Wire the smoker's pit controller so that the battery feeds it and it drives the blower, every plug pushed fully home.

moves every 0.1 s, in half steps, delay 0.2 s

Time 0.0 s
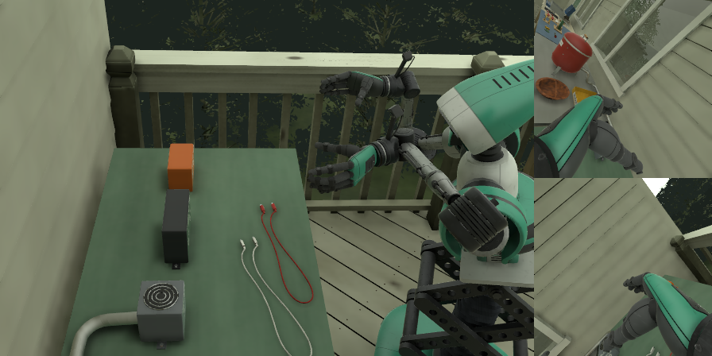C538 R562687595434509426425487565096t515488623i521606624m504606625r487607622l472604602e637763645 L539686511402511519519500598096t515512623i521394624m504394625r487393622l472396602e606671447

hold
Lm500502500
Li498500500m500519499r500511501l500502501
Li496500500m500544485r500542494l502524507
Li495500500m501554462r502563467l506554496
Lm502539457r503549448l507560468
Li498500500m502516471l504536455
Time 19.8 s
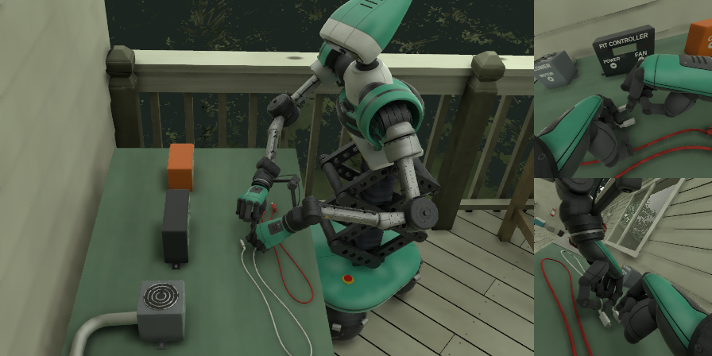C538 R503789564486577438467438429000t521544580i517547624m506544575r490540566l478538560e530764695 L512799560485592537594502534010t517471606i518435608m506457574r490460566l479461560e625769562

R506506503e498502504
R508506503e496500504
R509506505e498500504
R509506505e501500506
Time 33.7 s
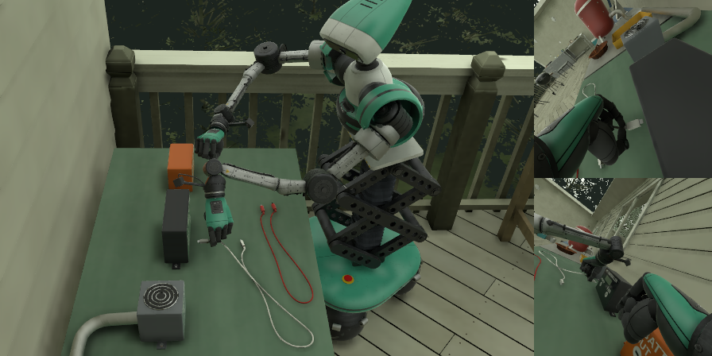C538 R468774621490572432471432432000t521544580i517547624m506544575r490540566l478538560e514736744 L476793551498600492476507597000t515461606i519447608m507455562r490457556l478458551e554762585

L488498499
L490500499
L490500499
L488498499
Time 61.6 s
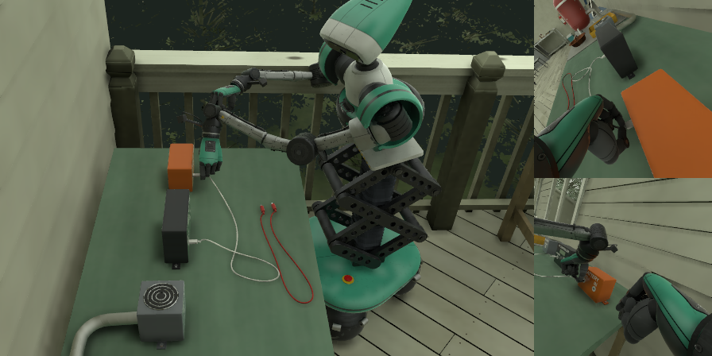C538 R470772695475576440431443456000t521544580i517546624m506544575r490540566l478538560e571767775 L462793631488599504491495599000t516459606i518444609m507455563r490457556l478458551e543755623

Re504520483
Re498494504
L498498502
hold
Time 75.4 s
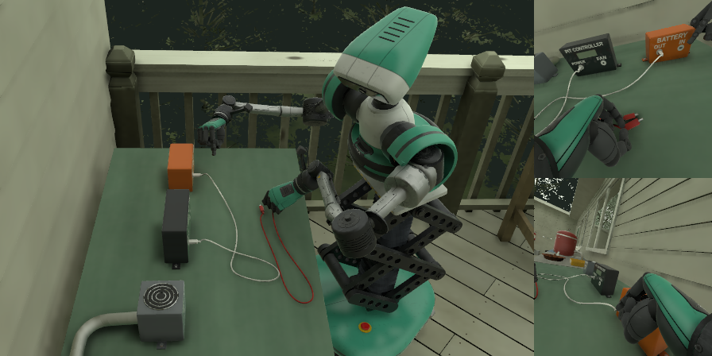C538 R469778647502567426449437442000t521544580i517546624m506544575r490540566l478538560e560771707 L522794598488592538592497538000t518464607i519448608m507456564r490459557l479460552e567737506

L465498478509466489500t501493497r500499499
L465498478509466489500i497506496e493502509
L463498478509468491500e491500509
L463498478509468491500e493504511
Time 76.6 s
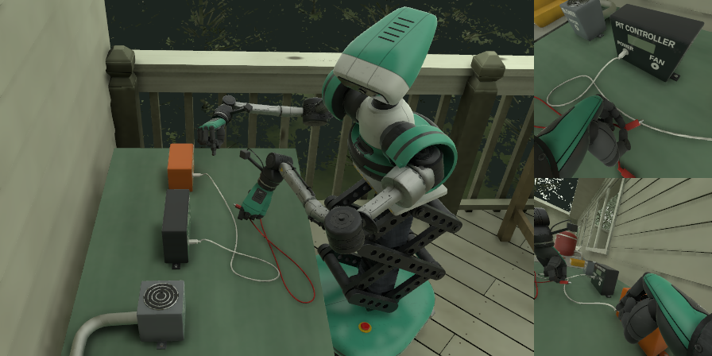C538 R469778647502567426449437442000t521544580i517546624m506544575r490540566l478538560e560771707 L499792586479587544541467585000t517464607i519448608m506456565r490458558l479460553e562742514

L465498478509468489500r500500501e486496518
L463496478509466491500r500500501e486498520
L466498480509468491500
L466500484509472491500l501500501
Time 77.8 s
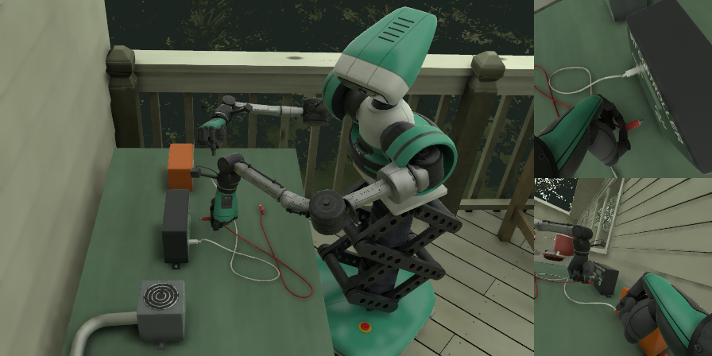C538 R469778647502567426449437442000t521544580i517546624m506544575r490540566l478538560e560771707 L474794577470585543482450585000t517464607i519448608m506457569r490459561l479460555e553741530

hold
Lr500499499
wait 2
L490498497500506496500
L481498494501512492500
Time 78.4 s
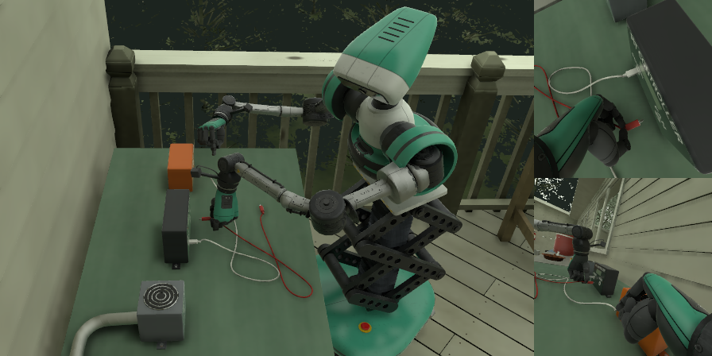C538 R469778647502567426449437442000t521544580i517546624m506544575r490540566l478538560e560771707 L474794577470585543482451585000t517464607i519448608m506457568r490458561l478460555e553741530

L479496496501514492500
L484498498499512494500
L492498499
hold
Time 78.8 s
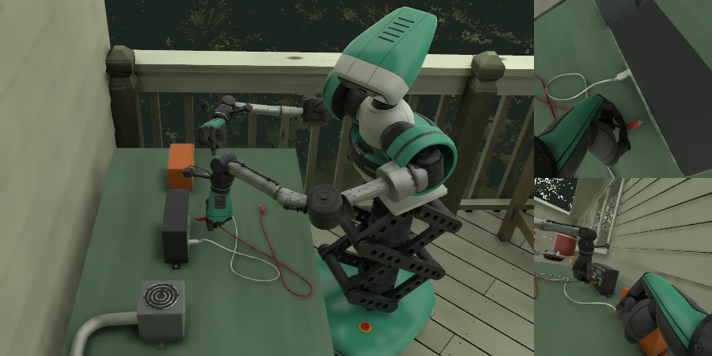C538 R469778647502567426449437442000t521544580i517546624m506544575r490540566l478538560e560771707 L470794576478586545487451586000t517464607i519448608m506457568r490458561l478460555e552740533

hold
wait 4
L498500498
L494500499
L490500499
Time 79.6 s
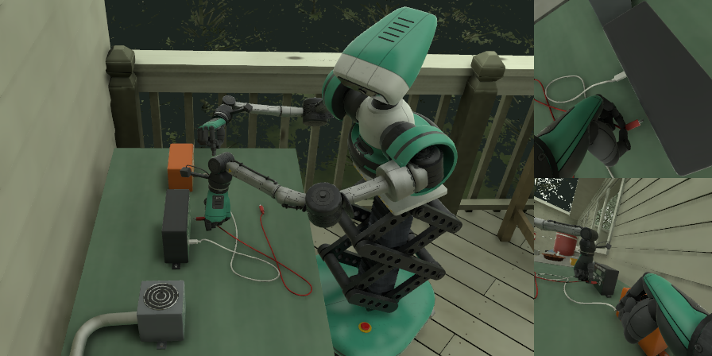C538 R469778647502567426449437442000t521544580i517546624m506544575r490540566l478538560e560771707 L470794576479586545488451587000t517464607i519448608m506457568r490458561l478460555e551739534

L490498499
L490498499
L488498499
L488500499
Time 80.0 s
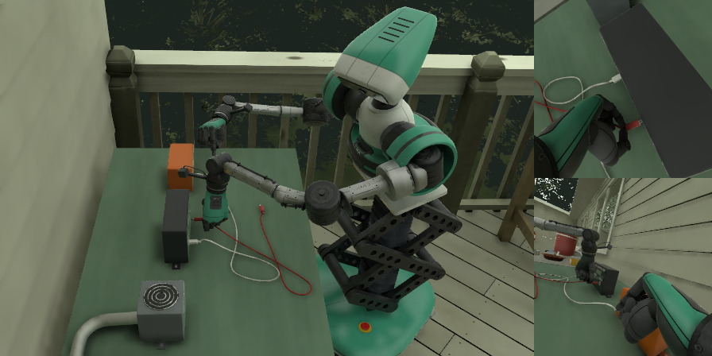C538 R469778647502567426449437442000t521544580i517546624m506544575r490540566l478538560e560771707 L468794576479587545488451587000t517464607i519448608m506457568r490458561l478460555e550739536

L488498499
L486498498
L482498498e494484515
L479498496m500500501r500501501e492480515
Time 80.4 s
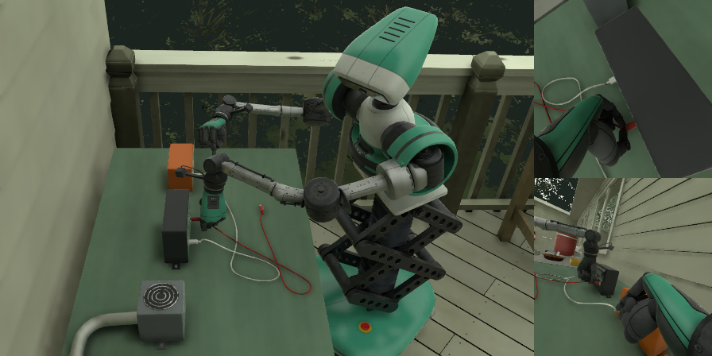C538 R469778647502567426449437442000t521544580i517546624m506544575r490540566l478538560e560771707 L467794576479587546488451587000t516464607i519448608m506457568r490458561l478460555e549738538

L480498498l501500501e492482517
L479496496e492486517
L498502498500500500500e502502496
L500502498e503506492
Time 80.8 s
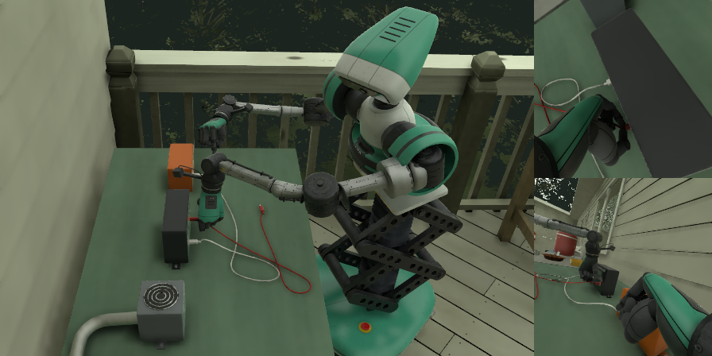C538 R469777647501567426449437442000t521544580i517546624m506544575r490540566l478538560e560771707 L465794576479587546488452587000t516463607i519447609m506457568r490459561l478460555e548735541

Lt501495497i501507495
hold
Lt502493497i502508495m500500499r500500499l500500499
hold
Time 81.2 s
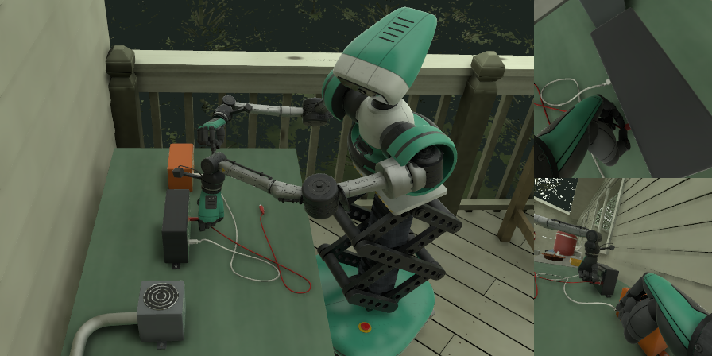C538 R469778647502567426449437442000t521544580i517546624m506544575r490540566l478538560e560771707 L465794576479587546488452587000t517463606i519447609m506457569r490459562l479460556e549736539

L498498498
L498498498500500502500t500497498i499503496m500500502r500500501l500500501
Lt500504499i498495498m500500505r499500503
L500498500t500508500i498489499m500500506r499500504l500500502
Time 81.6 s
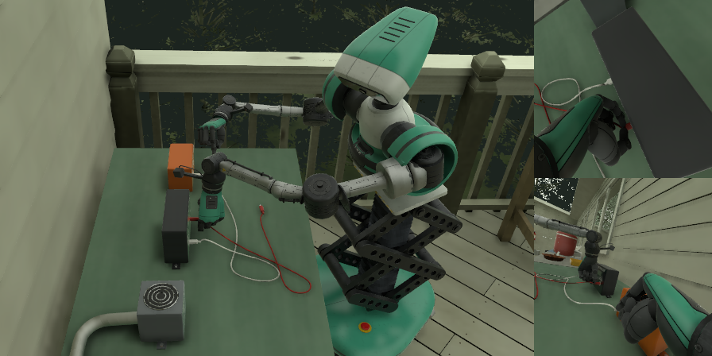C538 R469778647502567426449437442000t521544580i517546624m506544575r490540566l478538560e560771707 L466794576480587546488452587000t518463607i521447609m506457568r490459561l479460555e549736539

L504498500t500509501i498488500m500500502
Lm500500502r500500502l500500502
Lt500502500i499498500m500500501
L502498500r500500501
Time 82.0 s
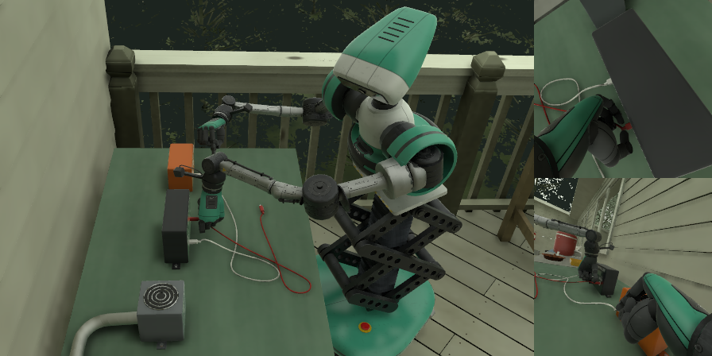C538 R469778647502567426449437442000t521544580i517546624m506544575r490540566l478538560e560771707 L465794576479586546488451587007t518470606i518437608m506457573r490459564l479460557e549736538

L504496500t500499500l500501501
L506488497
L510478497
L515468494l501500501
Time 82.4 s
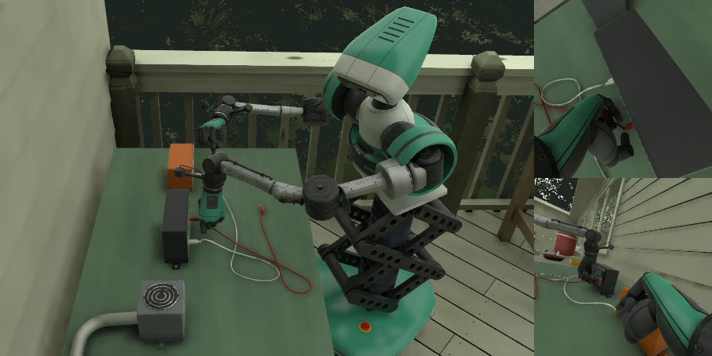C538 R469778647502567426449437442000t521544580i517546624m506544575r490540566l478538560e560771707 L466794576479586546488451587010t517471606i517435608m506457574r490459566l478460558e549736538

L523466493500502500500
L530470497498512504500
L534474502495524509500
L541474505493530511500
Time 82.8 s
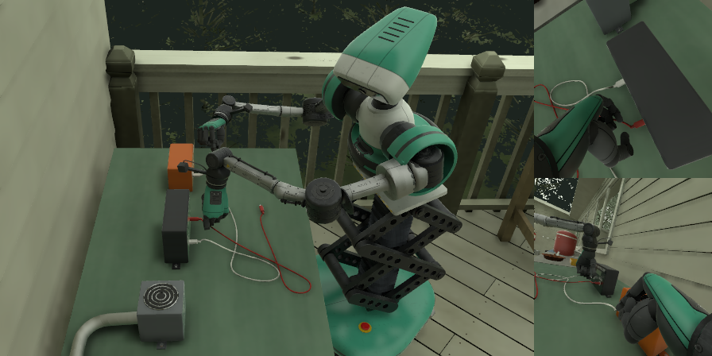C538 R469778647502567426449437442000t521544580i517546624m506544575r490540566l478538560e560771707 L468788575479586546488451587009t517471606i517435608m506457574r490459566l479461559e550735533

L545476507491532511500
L546482511491534511500
L544490519491534511500e522494463
L543500525491534513500e521496469
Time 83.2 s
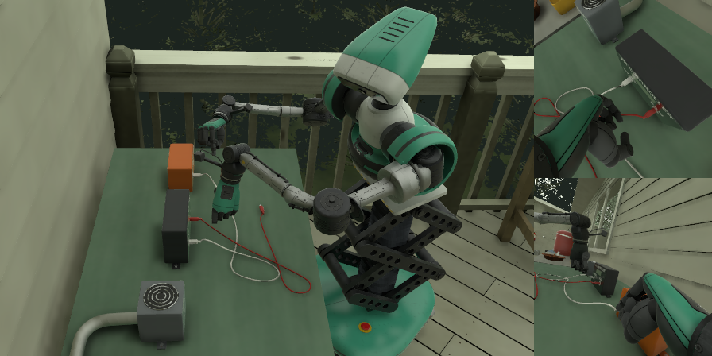C538 R469778647502567426449437442000t521544580i517546624m506544575r490540566l478538560e560771707 L478782575481587545510456589009t517471606i517435608m506457574r490459566l479461560e555735522

L544504529493534513500e519502474
L544508531493534511500e518504478
L544510531491534511500
L544508531491534513500
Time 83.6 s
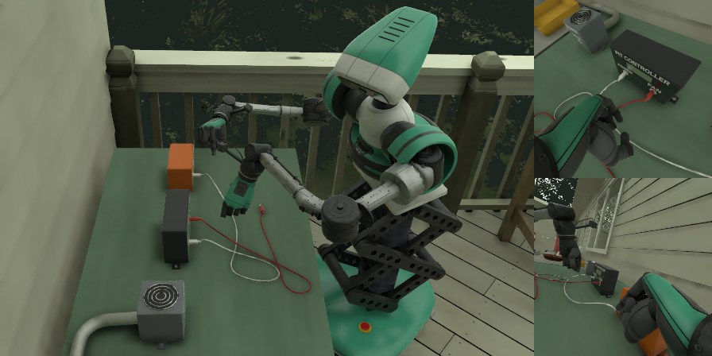C538 R469778647502567426449437442000t521544580i517546624m506544575r490540566l478538560e560771707 L488781580484588545537463585009t517471606i517435608m506457574r490459566l479461560e559734515

L546510533491534513500
L546508531491534511500
L544508531493534511500
L544510531493534513500e511498487
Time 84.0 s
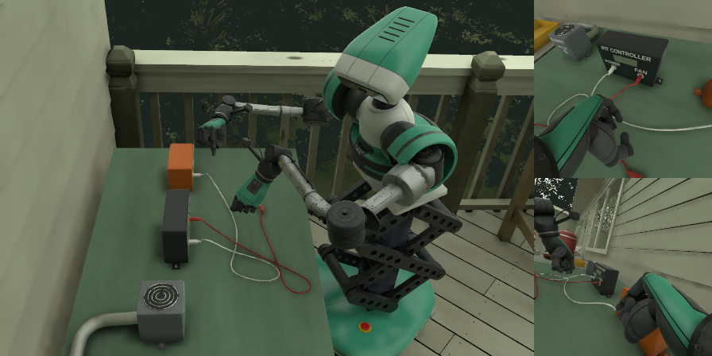C538 R469778647502567426449437442000t521544580i517546624m506544575r490540566l478538560e560771707 L498783586486589543561474575009t517471606i517435608m506457574r490459566l479461560e563735511

L544510531491534513500
L542512530491534513500
L537520528491534513500
L533530524491532511500
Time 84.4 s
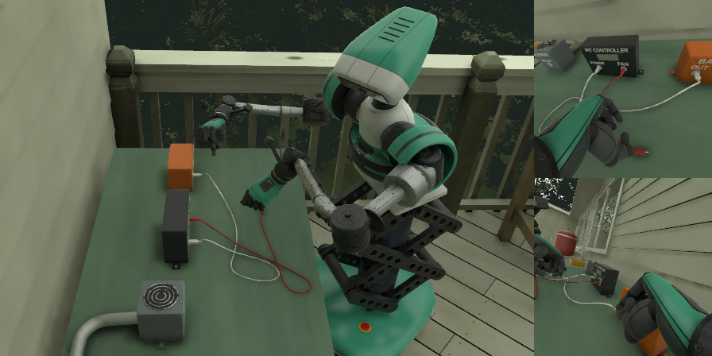C538 R469778647502567426449437442000t521544580i517546624m506544575r490540566l478538560e560771707 L508786593488591541580484557009t517471606i517435608m506457574r490459566l479461560e565735508

L529534521493530511500
L524532517495528511500e509504493
L519526512495522509500
L513518509497516506500
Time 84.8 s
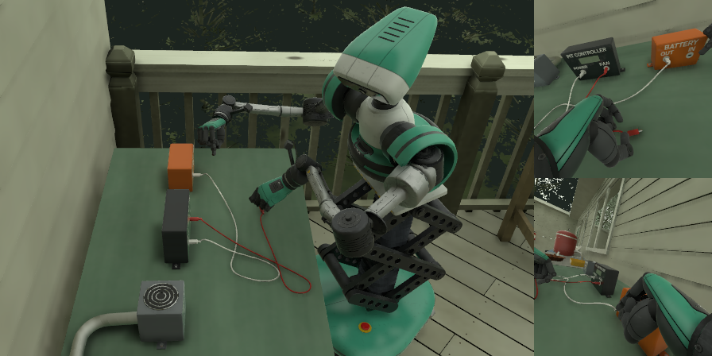C538 R469778647502567426449437442000t521544580i517546624m506544575r490540566l478538560e560771707 L514790597490592538592494539009t517471606i517435608m506457574r490459566l479461560e567738507

L509514505498512504500
L504506502
hold
hold
